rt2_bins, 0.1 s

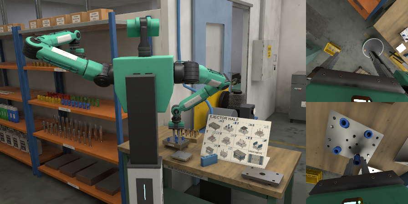R 394 -161 99, -1 1 -100, -3 -100 -1, 21. L 301 504 642, 0 0 -100, 0 -100 0, 110. Base. Camera -1424 -196 773, 97 11 -22, 10 -99 -4

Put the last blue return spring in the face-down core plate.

0 127 128 126 128 132 128 255 128 128 128 128 128 128 0 128 128 128
